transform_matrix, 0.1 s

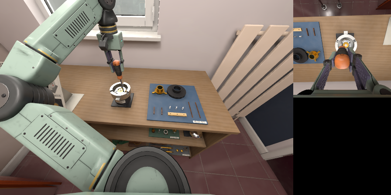R 665 149 263, 0 0 -100, 10 100 0, 31. Base. Camera 235 1 521, 67 1 -74, 1 -100 0
matrix: -0.995 0.098 -0.004 0.665 0.098 0.995 0.000 0.149 0.004 0.000 -1.000 0.263; gripper: 0.031
base: 0.000 0.000 0.000

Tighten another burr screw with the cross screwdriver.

matrix: -0.993 0.114 0.001 0.665 0.114 0.993 0.002 0.149 -0.001 0.003 -1.000 0.261; gripper: 0.021
